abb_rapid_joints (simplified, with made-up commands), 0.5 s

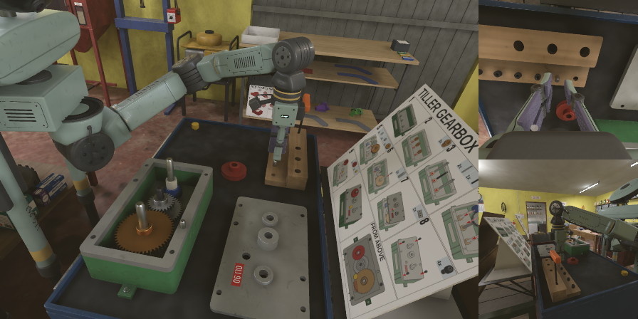R joints -44 108 70 89 71 110 138, 726 -32 68, 0 0 -100, -16 -99 0, 22. Torso joints 600. Base. Camera 558 -651 480, 9 81 -58, 100 -7 6
MoveAbsJ [-43.8,108.2,69.7,89.0,70.9,109.6,137.6], v10, fine, tool0;
g_MoveTo 22.1;
Set_torso [600.4];
Set_base [0.0,0.0,0.0];

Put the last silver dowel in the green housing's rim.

MoveAbsJ [-45.8,109.0,73.8,92.0,69.7,104.7,137.8], v60, fine, tool0;
Set_base [0.0,0.1,0.0];
